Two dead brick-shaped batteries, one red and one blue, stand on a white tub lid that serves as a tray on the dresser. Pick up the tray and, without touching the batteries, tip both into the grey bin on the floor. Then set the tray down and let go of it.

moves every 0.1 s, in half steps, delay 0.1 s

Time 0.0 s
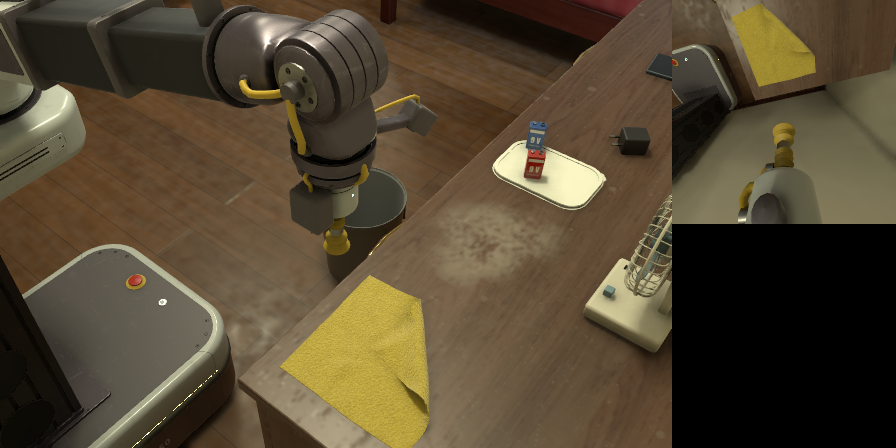C545 R496622359500600500576500435040e478581375

hold
R505502505
R513506514
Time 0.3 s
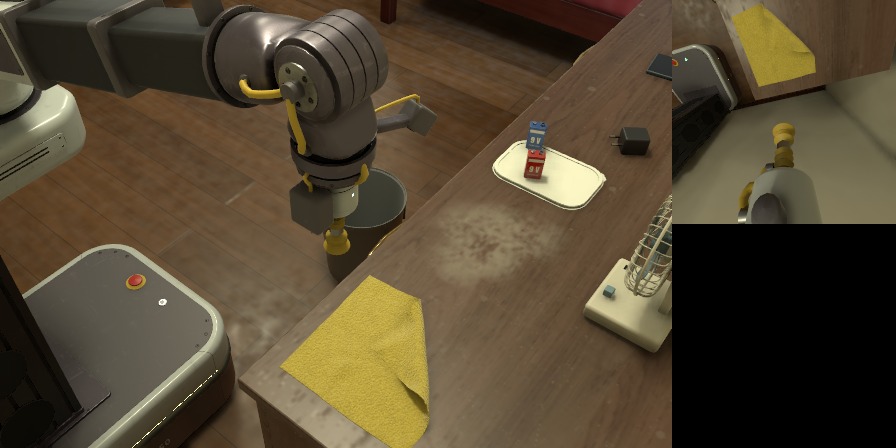C545 R496622359500600500576500435040e478581375

R529512531
R547520548
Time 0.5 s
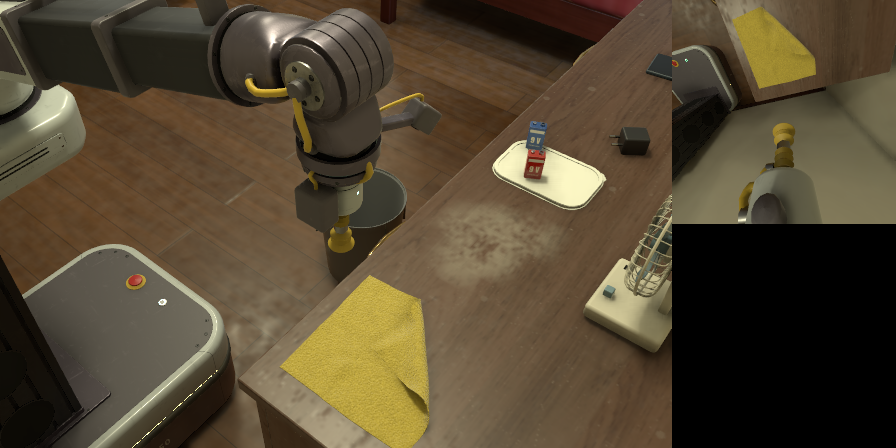C545 R497623361500600500576500435040e479582376

R564526563
R573530574
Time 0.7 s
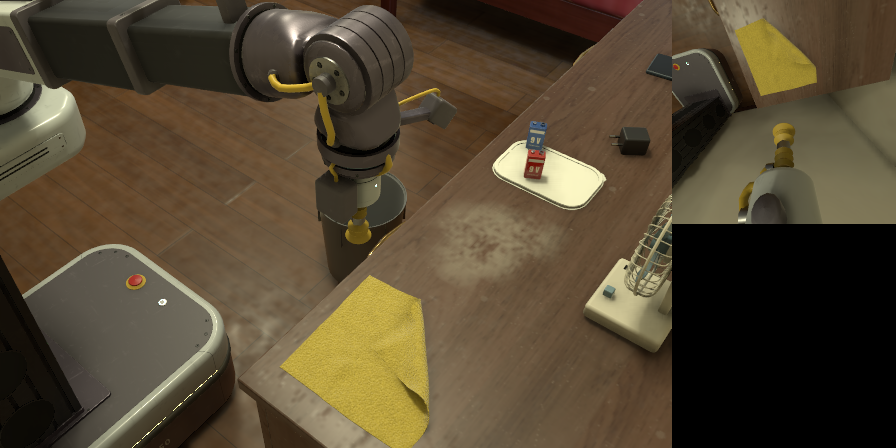C545 R502625366500600500576500435040e483583380

R578532579
R578534579
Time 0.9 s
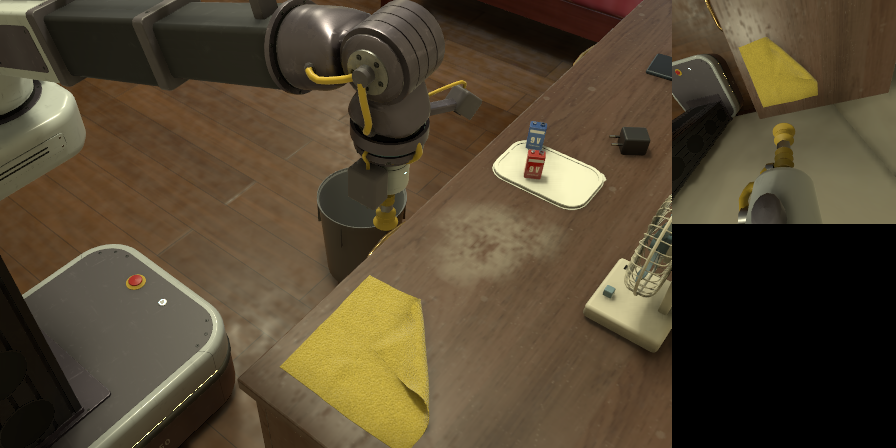C545 R510628374500600500576500435040e489586386

R578534579
R578532579
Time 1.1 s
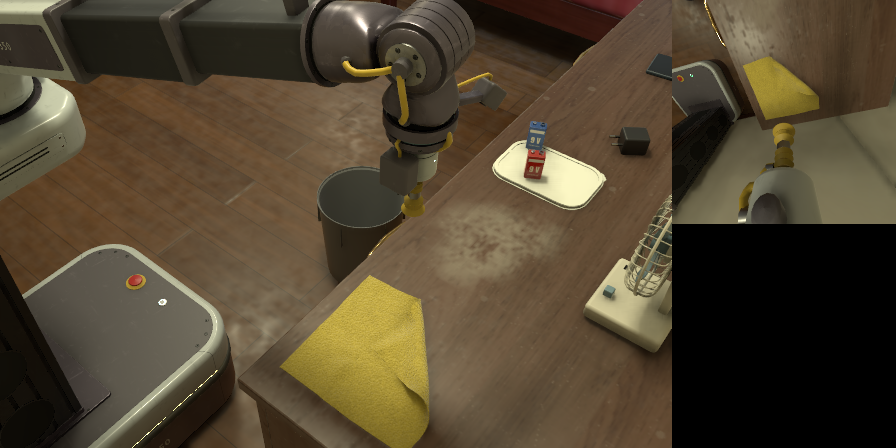C545 R517631382500600500576500435040e496589393

R578532579
R578534579
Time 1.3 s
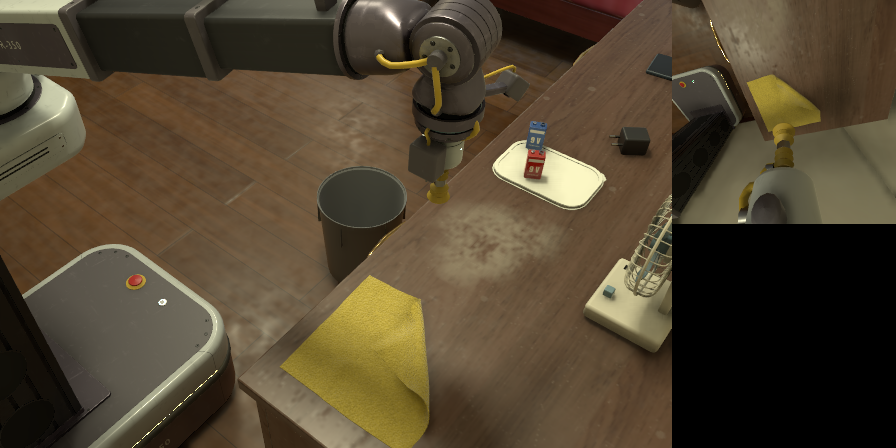C545 R525635390500600500576500435040e503592400

R578532579
R578532579
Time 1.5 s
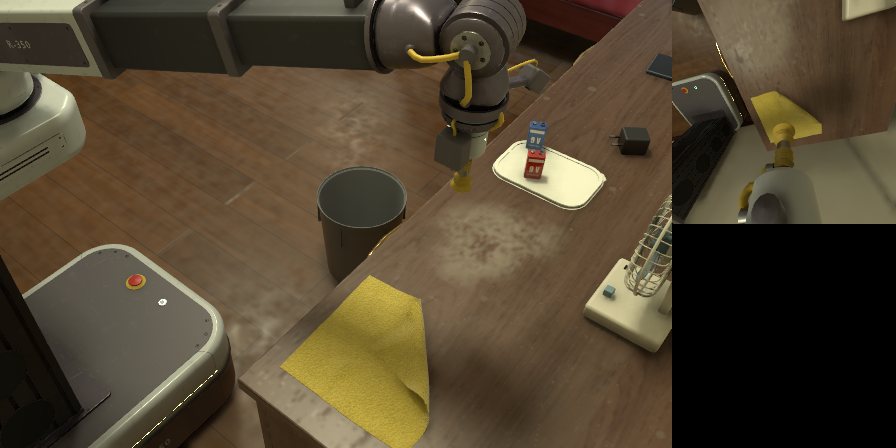C545 R533638398500600500576500435040e509594407

R578534579
R578534579
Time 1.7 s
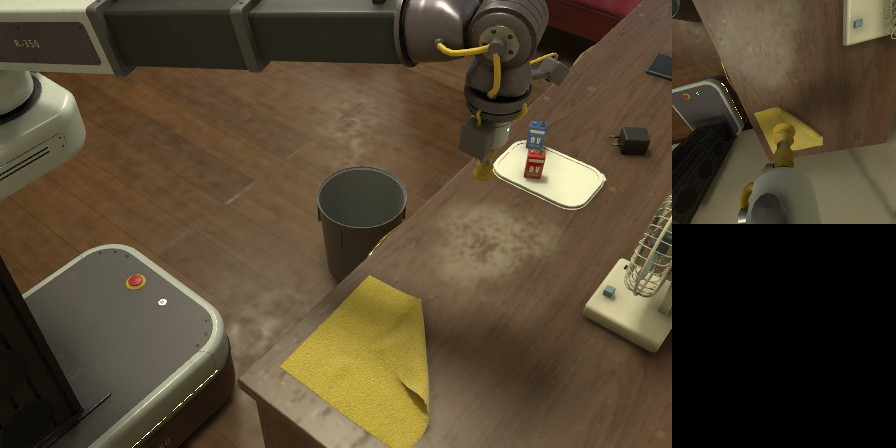C545 R541641405500600500576500435040e517597414

R578532579
R580534580
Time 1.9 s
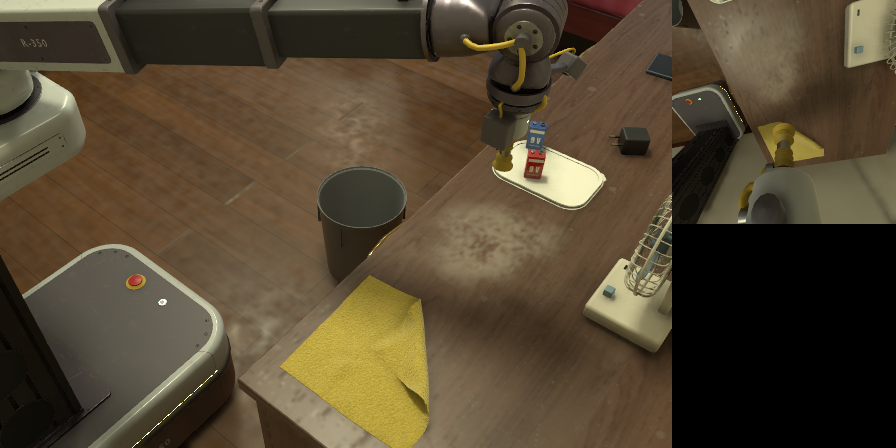C545 R548645413500600500576500435040e524600421

R578534579
R578536579
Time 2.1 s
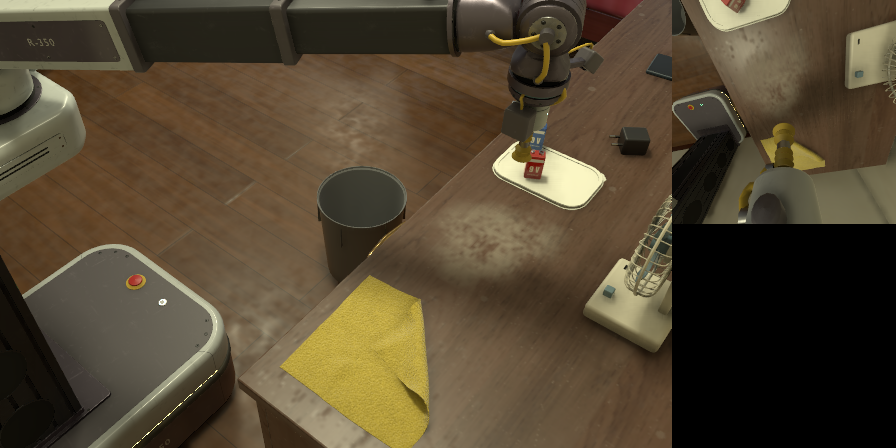C545 R556648421500600500576500435040e531603427

R577538577
R577542577
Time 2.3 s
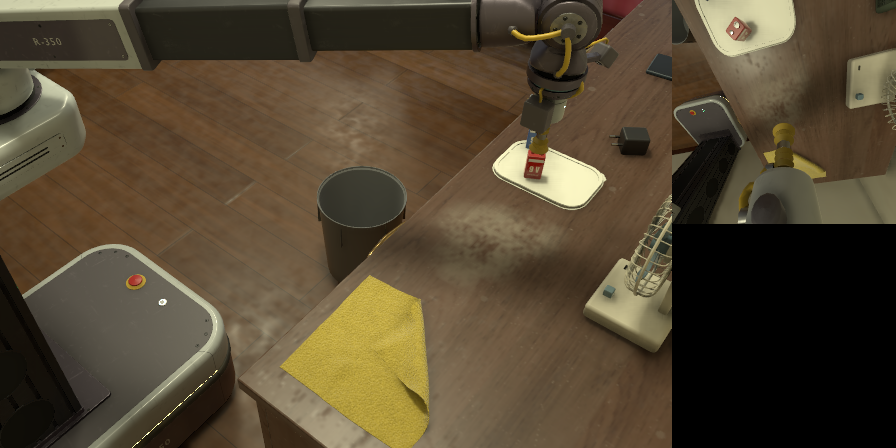C545 R564652429500600500576500435040e538606434

R575544576
R573550576
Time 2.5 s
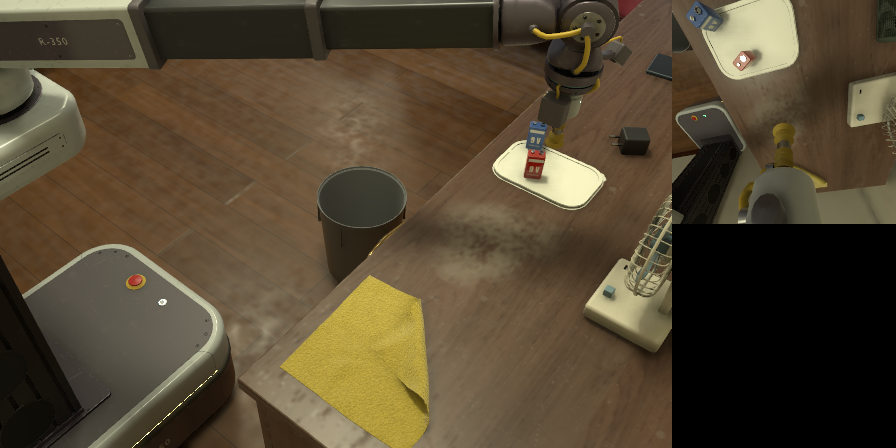C545 R571656437500600500576500435040e545610441

R565556567
R555560556
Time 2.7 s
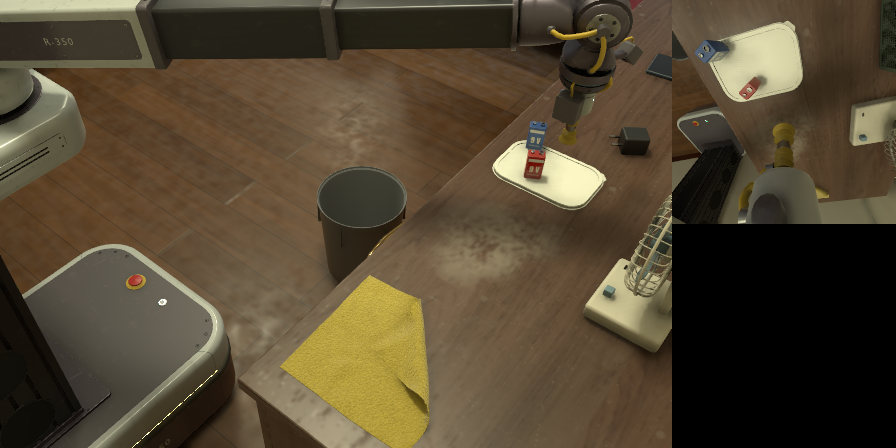C545 R578661444500600500576500435040e552614447

R539556540
R521542520
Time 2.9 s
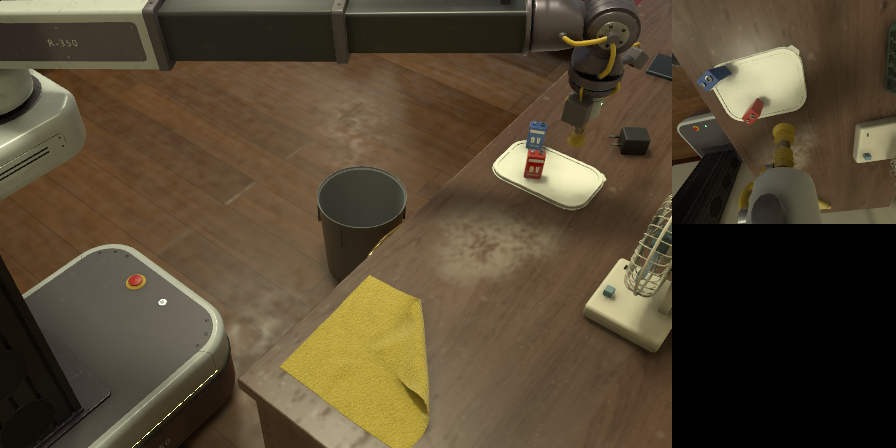C545 R584667450500600500576500435040e558619453

R507524506
R501510502
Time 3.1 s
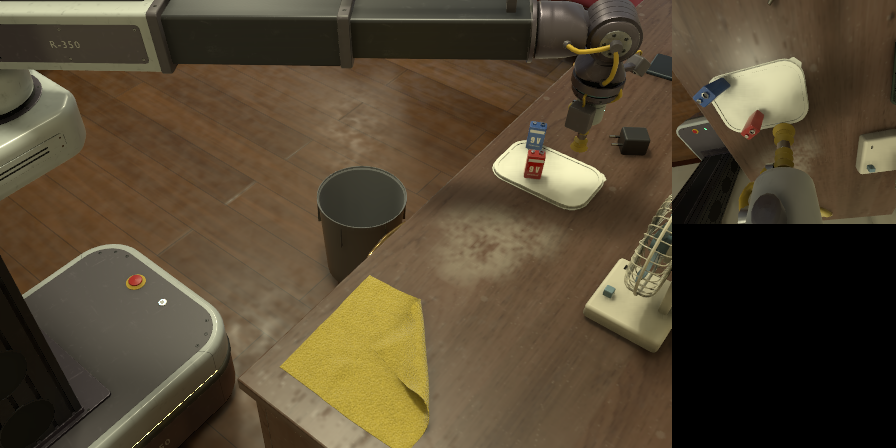C545 R585671451500600500576500435040e561623455

hold
hold
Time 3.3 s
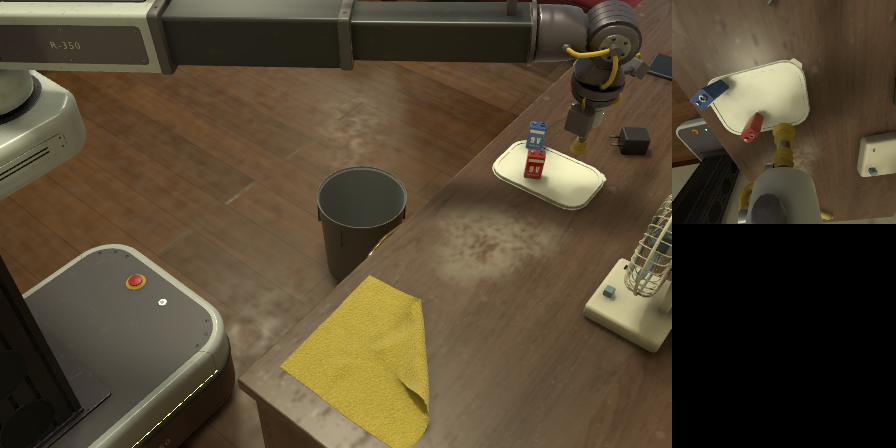C545 R585672451500600500576500435040e561625455

R500502500
R498508499
R500518500
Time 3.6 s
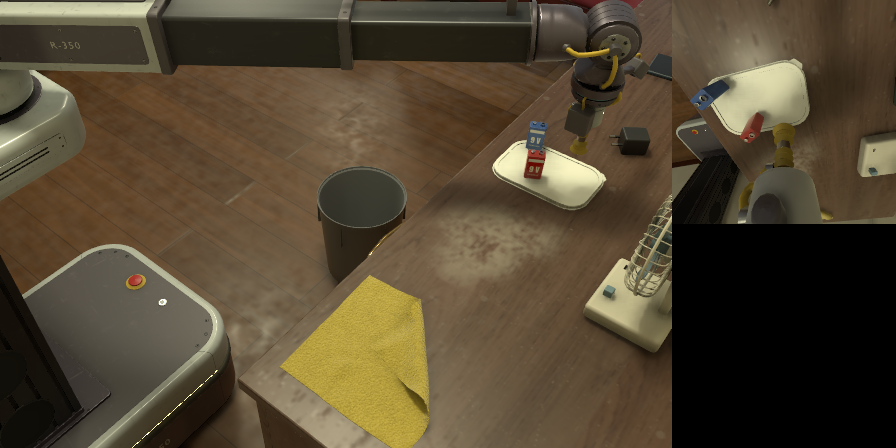C545 R585672451500600500576500435040e561625455

R500536500
R500554500
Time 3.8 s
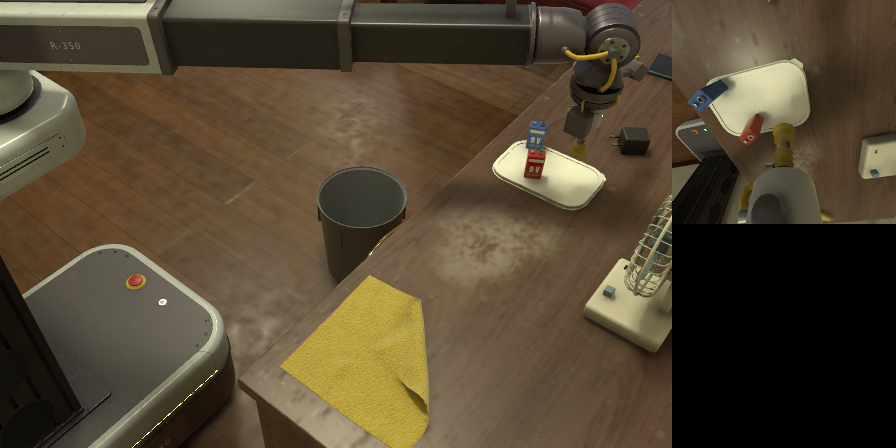C545 R585673451500600500576500435040e561626455

R500566500
R500562500
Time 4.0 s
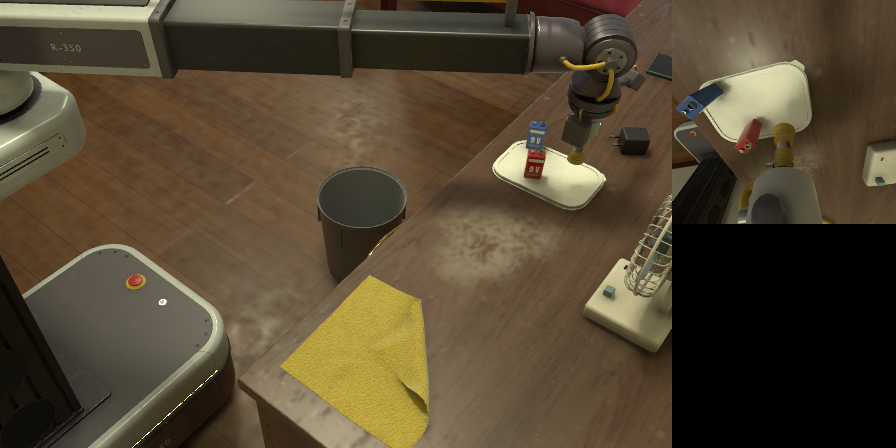C545 R585678451500600500576500435040e561631455

R500548500
R500534500
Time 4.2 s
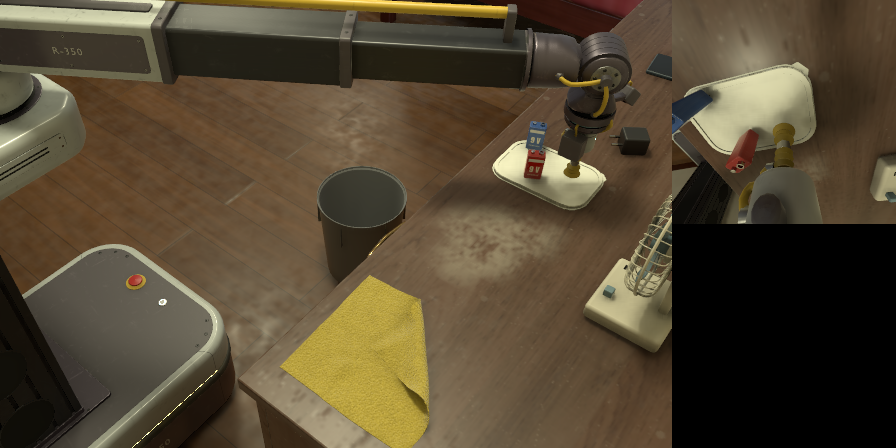C545 R585685451500600500576500435040e561636455

R500520500
R500514500
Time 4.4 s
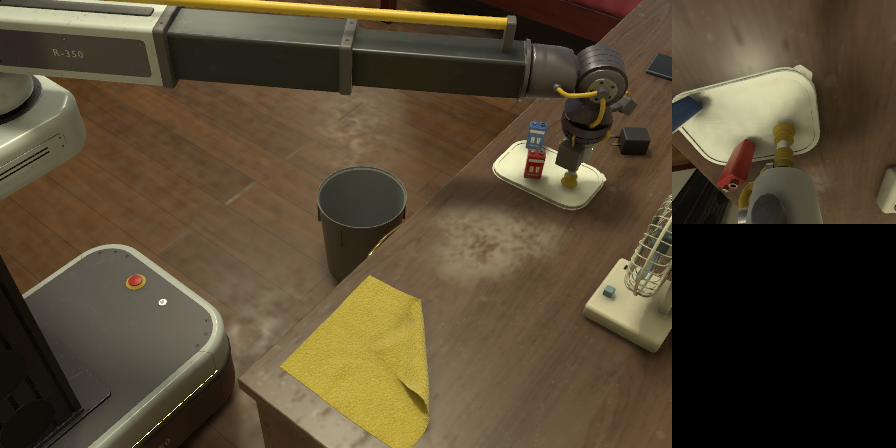C545 R585688451500600500576500435040e561639455

R500508500
hold
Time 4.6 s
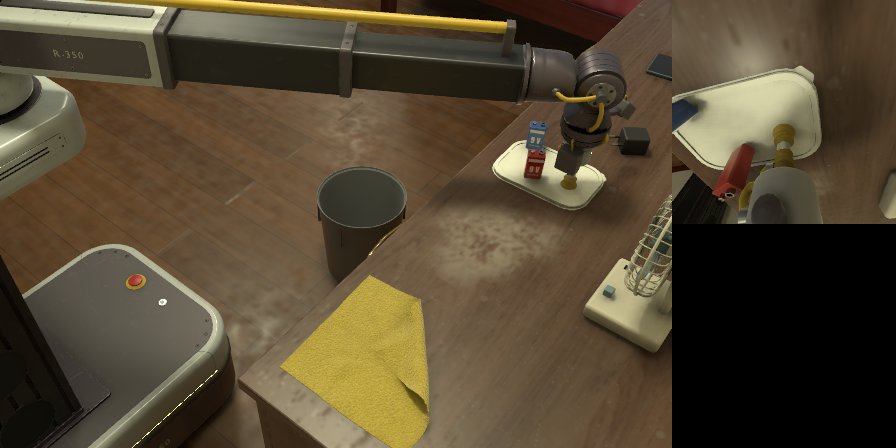C545 R585690451500600500576500435040e561641455

R500504500500500500460
hold
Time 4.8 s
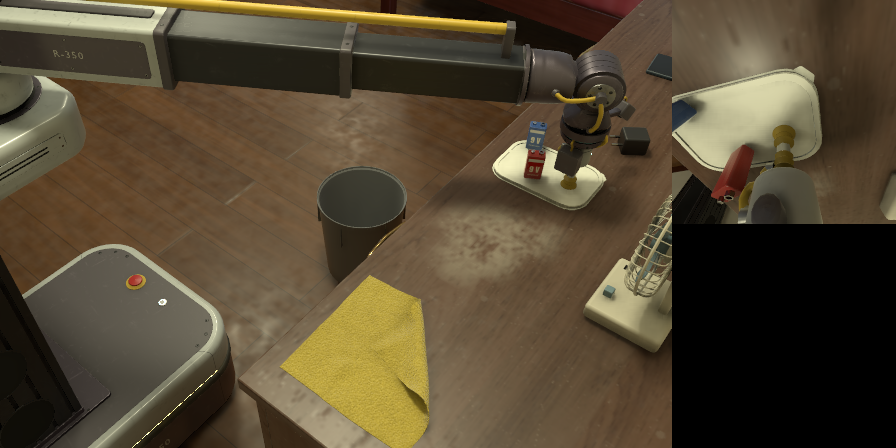C545 R585690451500600500576500435040e561641455

hold
hold
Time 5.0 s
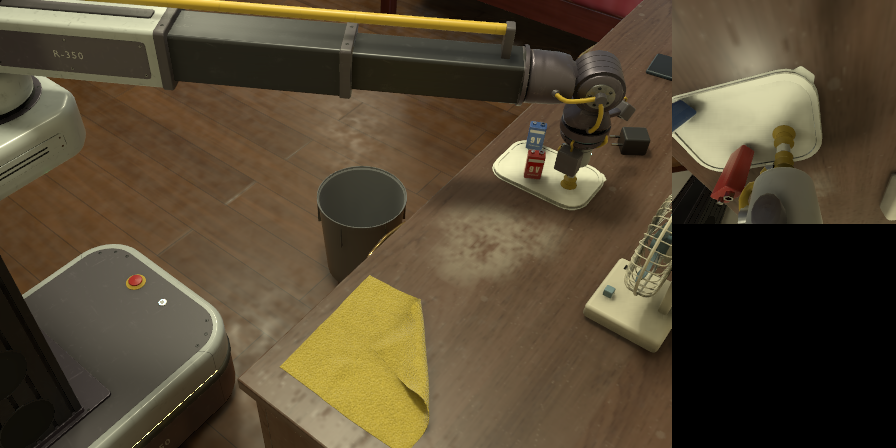C545 R585690451500600500576500435000e561641455

hold
hold
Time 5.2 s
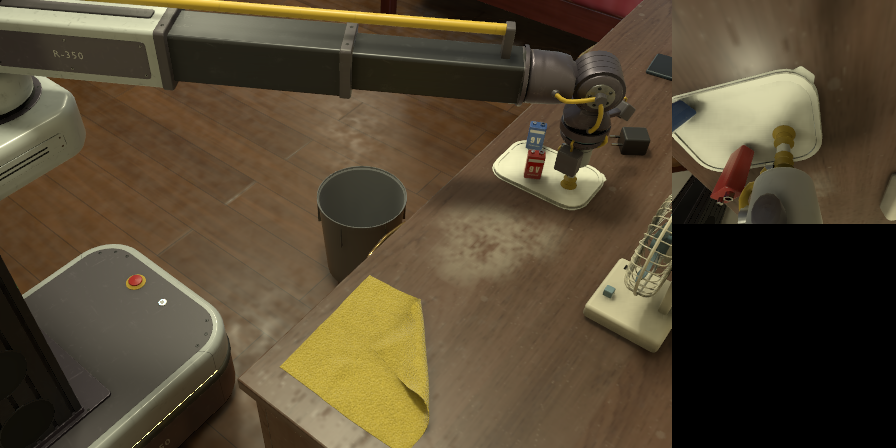C545 R585690451500600500576500435000e561641455

R500500500
R500496500
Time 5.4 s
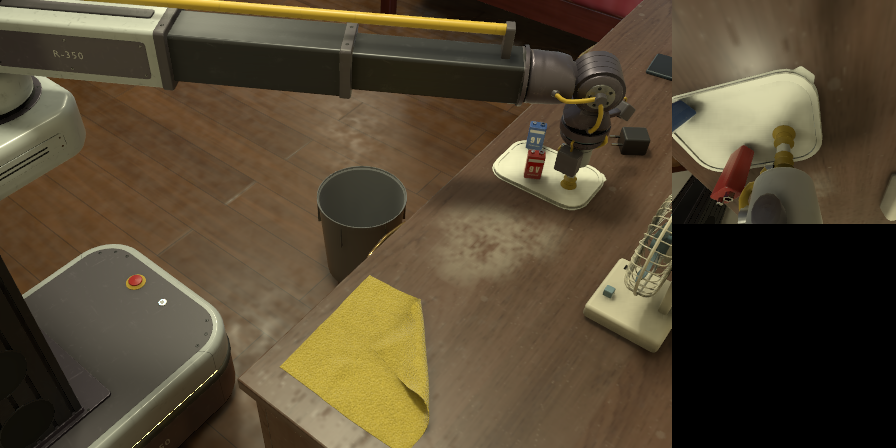C545 R585690451500600500576500435000e561641455

R500488500
R500474500
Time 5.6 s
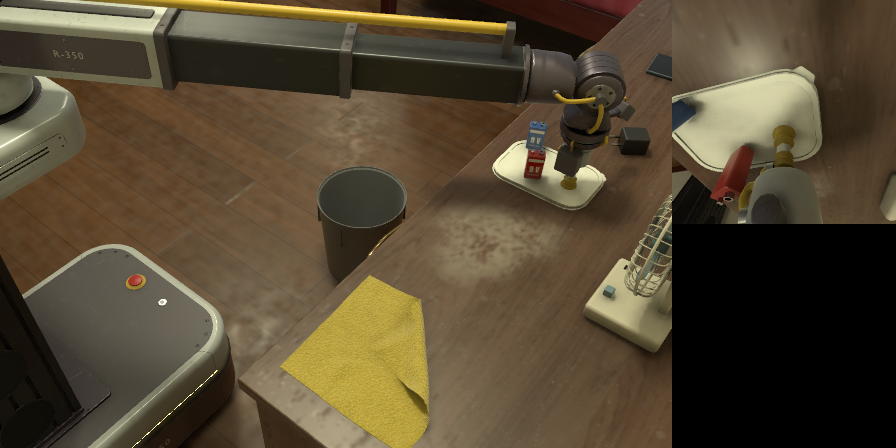C545 R585690451500600500576500435000e561641455

R500466500
R500468500
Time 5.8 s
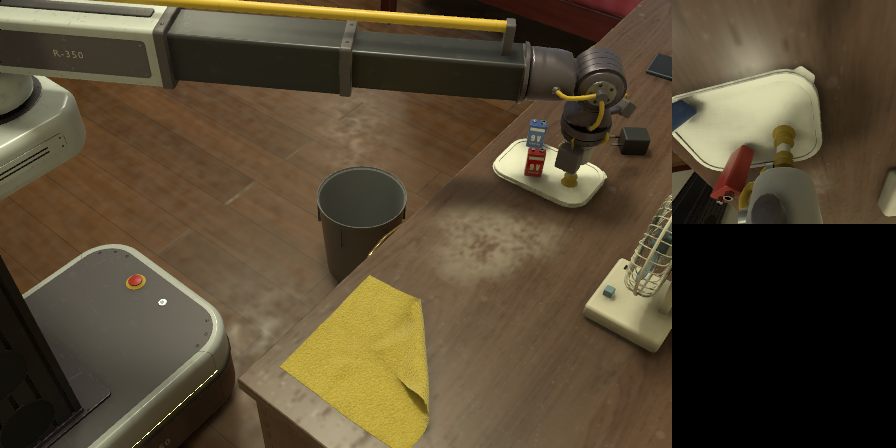C545 R585688451500600500576500435000e561639455

R500476500
hold
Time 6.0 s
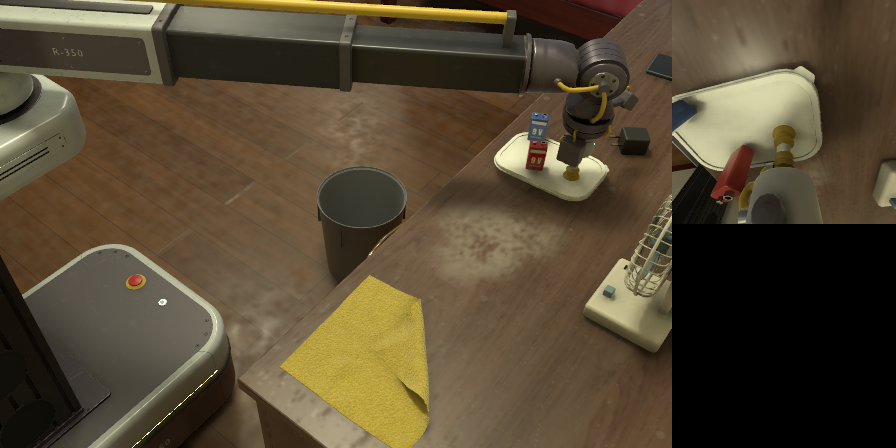C545 R585685451500600500576500435000e561636455

hold
hold
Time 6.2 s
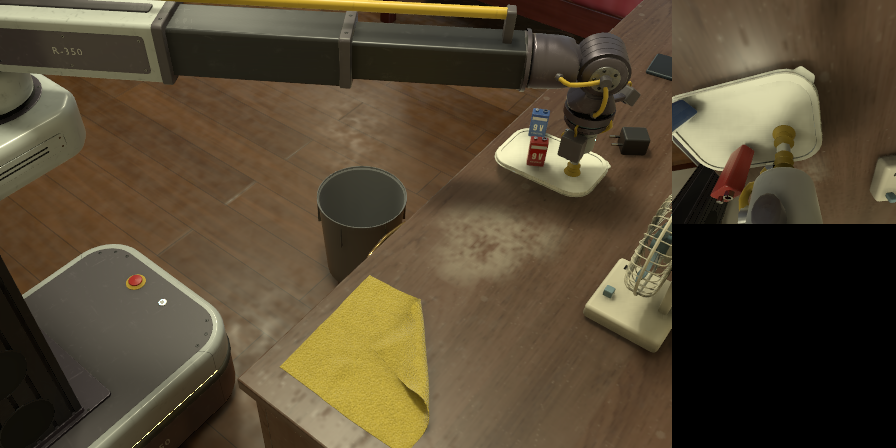C545 R585683451500600500576500435000e561635455

R492498506
R484498514
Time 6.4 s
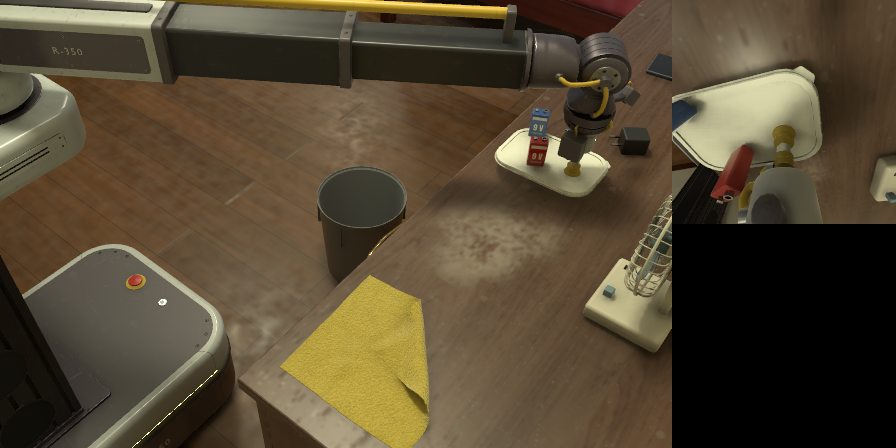C545 R585683451500600500576500435000e561635455

R467498528
R452496541
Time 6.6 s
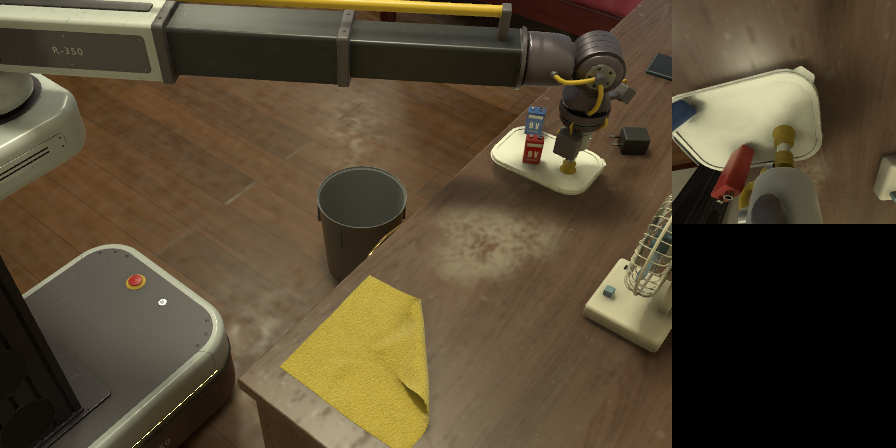C545 R583683453500600500576500435000e559635456

R434494559
R421494570
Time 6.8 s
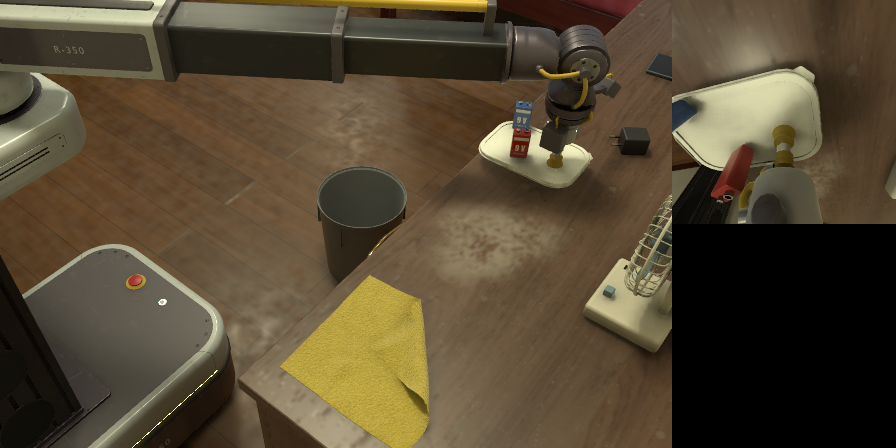C545 R578683457500600500576500435000e555635460

R417496583
R422494589
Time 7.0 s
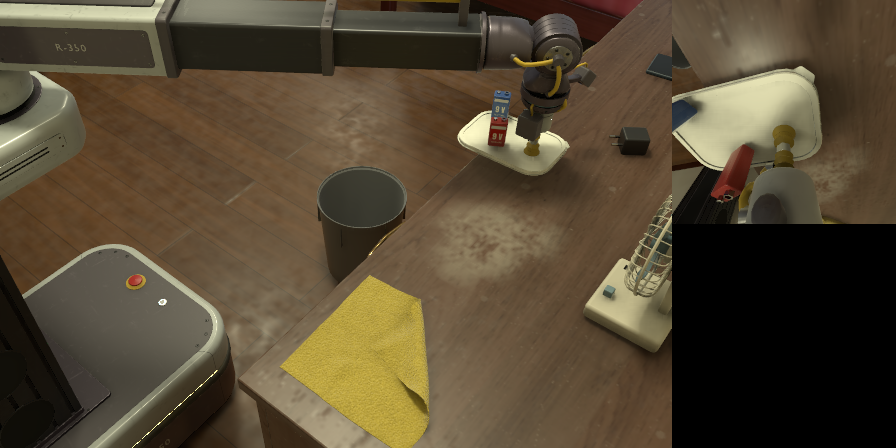C545 R570683465500600500576500435000e547634466

R432494598
R441496604
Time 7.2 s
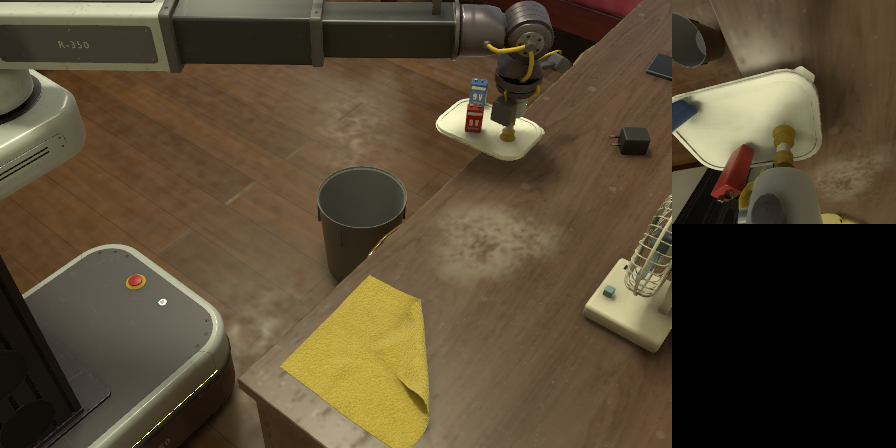C545 R562682474500600500576499435000e539634474

R451498611
R459496611
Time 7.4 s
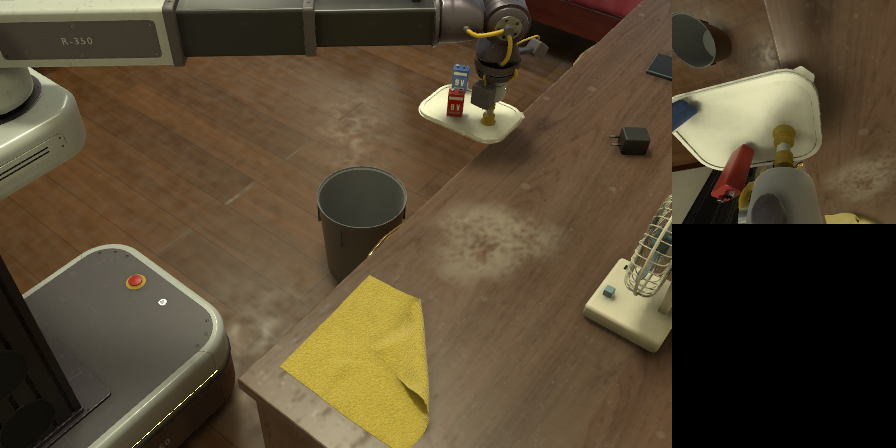C545 R557682484500600500576499435000e533634483

R463496612
R465496613
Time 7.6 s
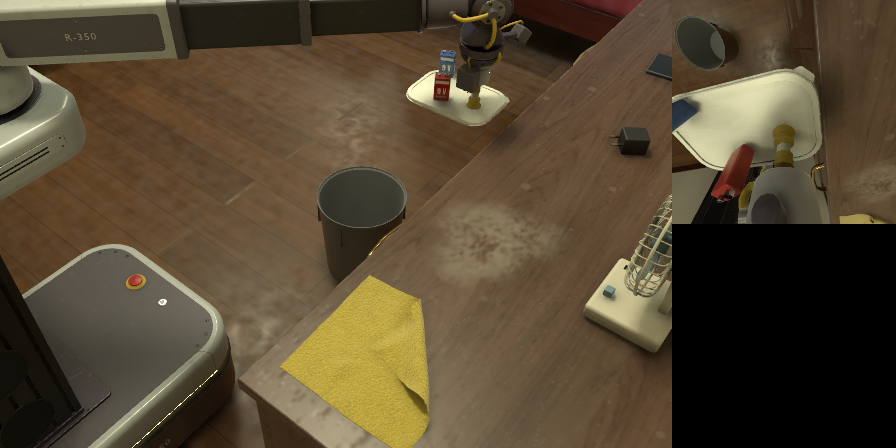C545 R553681495500600499576499435000e528633492

R462498616
R462498616
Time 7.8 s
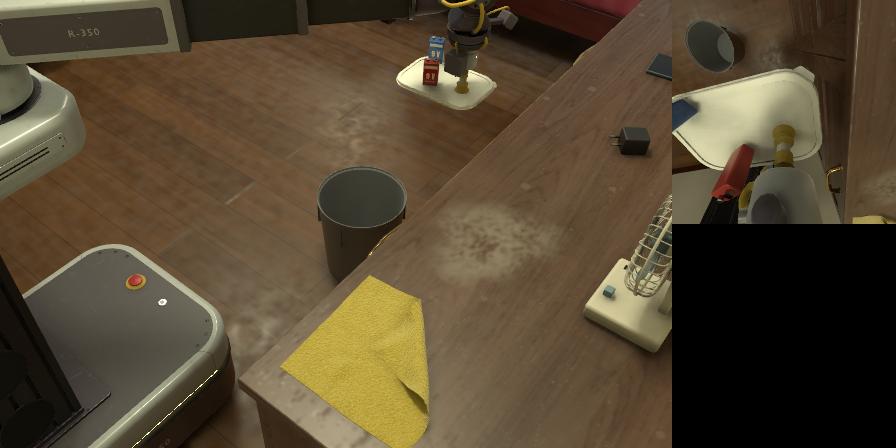C545 R549681507500600500576499435000e525633502

R463500614
R465506615
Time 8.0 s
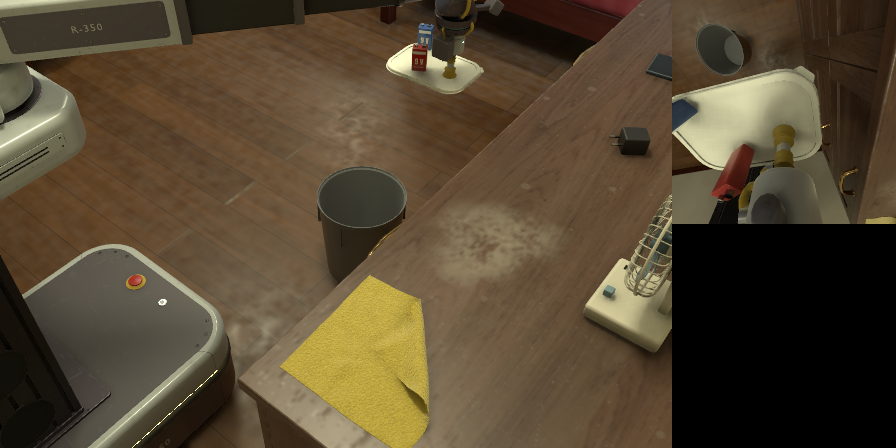C545 R545681518500600499576499435000e521633512

R465520613
R465534606
